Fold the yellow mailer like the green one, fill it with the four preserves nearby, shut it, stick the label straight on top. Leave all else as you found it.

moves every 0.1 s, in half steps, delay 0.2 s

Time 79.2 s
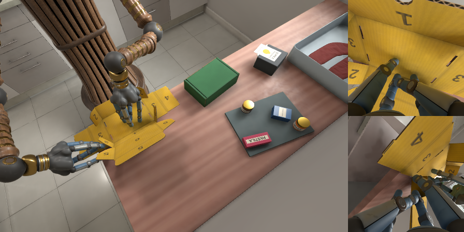C562 R399689312562568538558427536000t500529660i532505689m499538690r468504689e285651362 L432692352500593463499537593000t500473661i536495690m499465690r464495691e456668471

R519502562m500495499 Lr499508500
R535506545m500494499 Lr499508500
R545510531m500492498 Li497508499r501508500
R530506517m500492499 Lr503509499
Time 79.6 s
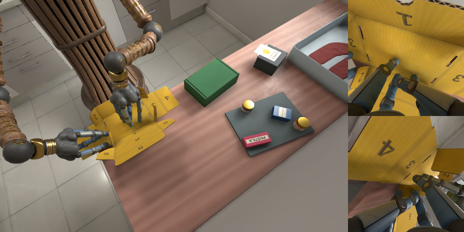C562 R402689324562568538558427536000t500528660i532505689m499536690r468504689e282658367 L432692352500593463500537593000t500473661i535495690m499465690r463495691e456668471

R506502504m500493499 Lr504509499
R474494485m500496499 Lr503509499
R445490467t500502498m500499499e474486493 Lr505509499
R427492456t500501498m500499499e466482493 L498524502504500502500i495508499r506509499
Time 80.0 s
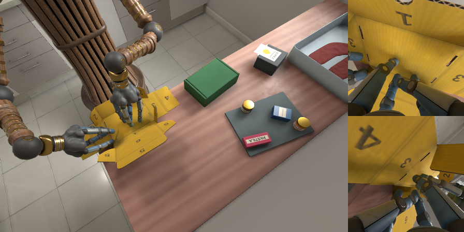C562 R405690326562568538558427536000t500528661i532505689m499537691r469504689e284659367 L432692352500593463500537593000t500473661i536495690m499465690r464495690e456668471

R425498456m500497499e470486495 Lr507509499
R451500471m500499499 Li494507499r508510498
Rt500502499m500499499 Lr507510498
Rm500499499 Li493507499r506510498
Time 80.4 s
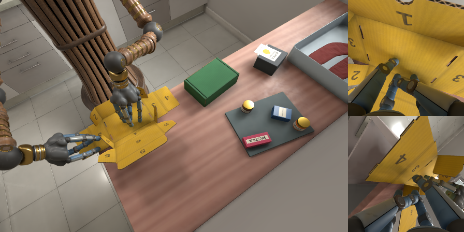C562 R389689316563568538558427536000t500528660i532505689m499536690r469504689e276656366 L432692352500593463499537593000t500473661i535495690m499465690r464495691e456668471

Rm500492498 Li491507499r509510498
Rm500490498 Lr510510497
R500498500m500496501 Li492507499r511511497
Rm500503502 Li491507498
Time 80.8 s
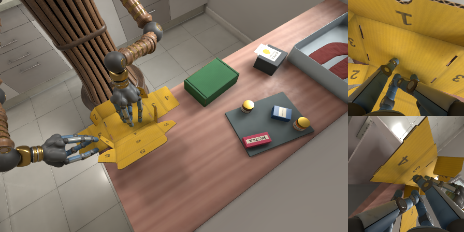C562 R389689316562568538558427536000t500529660i532505689m499534689r468504689e277656366 L432692352500593463499537593000t500473661i535495691m499465690r465495690e456668471

Rt500501499m500499500 Li491506498r511511497
Rm500495498 Li495506499r512511497
Li498505499
Rm500497499 Li499504499
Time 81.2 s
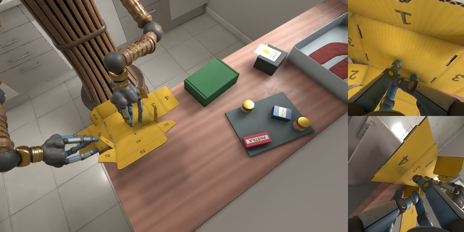C562 R389689316562568538558427536000t500528660i532505689m499537691r468504689e277656366 L433693352501593463499537593000t500473661i526497689m499465690r466495690e456668471

Rm500499499 Lr512511497
R498492506508502496500 Li499503499
R492480514520502488500 Li502503500r512512497
R488472516528502483500m500498500 Li504502500
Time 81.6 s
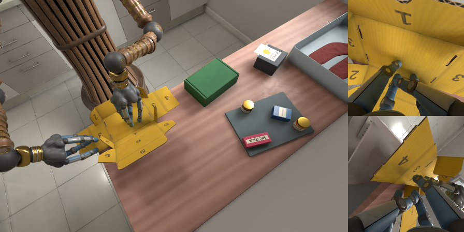C562 R389688316563566540557425534000t500529660i532505689m499536689r468504689e276656366 L433693352501593463499537593000t500473661i526497688m499465690r468496690e456668471

R492470512532502481500m500498500 Lr510512497
R504466502534502481500t500501499m500497500 Li506502501r508512497
R518460490532504483500m500498500 Li506501502
R534456481532506485500 Li506501502r509513497
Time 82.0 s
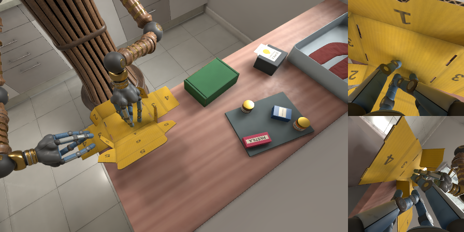C562 R388680319572546552547413514000t500529660i532505689m499536690r468504689e278659368 L433693352502593463500537593000t500473661i527497687m499465690r469496690e456668471

R551458479534506487500e557470473
R572474488532506485500e564478482 Li507500502
R586496512526508483500 Li507500503r509513497
R575516530518508488500 Li508499503
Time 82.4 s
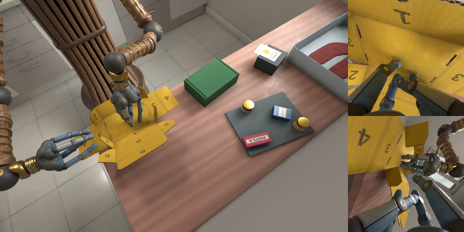C562 R399671315578524557537408489000t500529660i532505689m499537690r468504689e290654363 L433693352501593463500537593000t500473661i527497687m499465690r469496689e456668471

R541526531510506492500
R511528528506504494500 Li510499502r507513498
R495522526502502496500
R489514526496502498500 Li511499502
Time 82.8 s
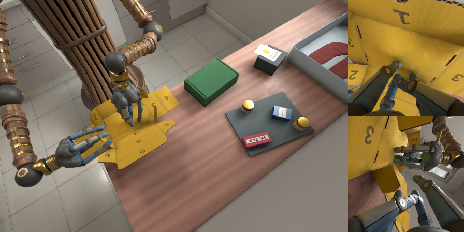C562 R410676321582513556530407479000t500529660i532505689m499537690r468504689e295661369 L433693352501593463500537593000t500473661i527495688m499465690r471496689e456668471

R483506530494500498500 Li511500503r504513499
R481504534494500498500r500498500
R481508534496500496500r500496500e477524523 Li511501503r503513499
R481512532496498496500r500494500e478520521 Lr502513499
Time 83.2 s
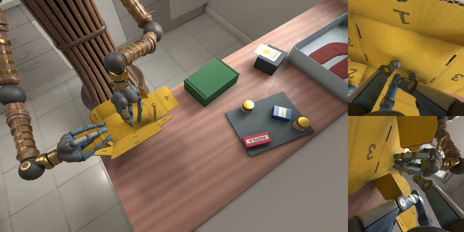C562 R406677327583514555528406482000t500529660i532505689m499537690r468508689e290668375 L433693352501593463500537593000t500473661i528494689m499465690r472497689e456668471

R483514530496498498500 Li508502501
R485518532r498492501 Li506502501r501512499
R485522530504498502500 Li508503501r500512499
R489520522506498504500r495491502 Li512503502
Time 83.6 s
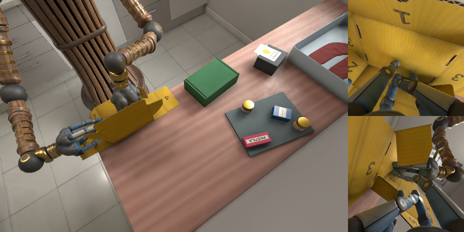C562 R402679334583513555525404485000t500529660i532505689m499537690r472508688e285674381 L433693352502593463500537593000t500473661i530493689m499465690r471497689e456668471

Rr494490502 Lr500512500
R500510506r497488501 Li512504502r502512499
Rr498486501 Li511504502
Rr498484501 Li509504502r499512500
R502510506r498483501 L494508504i508505502r501512500
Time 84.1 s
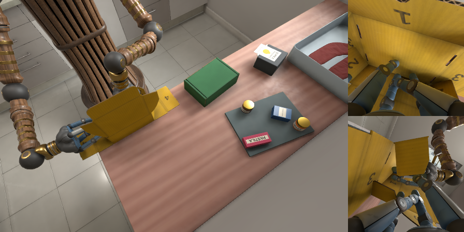C562 R400681336583513555526405484000t500529660i532505689m499537690r468513689e284676383 L433693352502593463499537593000t500473661i532493689m499465690r471497688e456668471

R502512506r499482501 L494484504
R500514506r499480501 L494456508502504504500i508505502r500511500
R500512506r498478501 L496432512498506502500i498499500r498499501e520476490
R500510506504500504500r497476501 L491422522494512502500i494497499r497490501e522480499
